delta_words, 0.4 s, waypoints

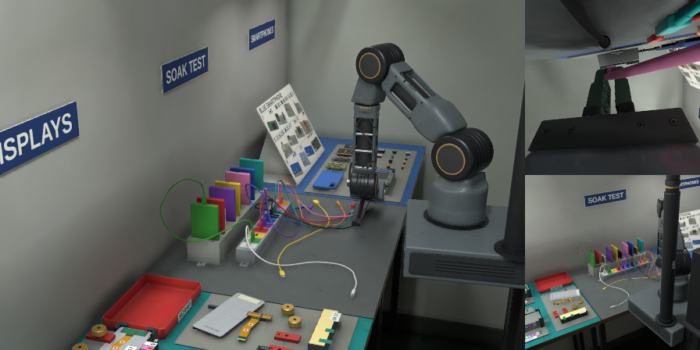R 327 754 1928, 25 50 83, -96 -1 29, 10. Base. Camera 802, 0 34 94, 100 0 0

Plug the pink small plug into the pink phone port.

R left 106 up 106 near 21 tipnear 21 cw 1 tipleft 6 close 10 B500500500
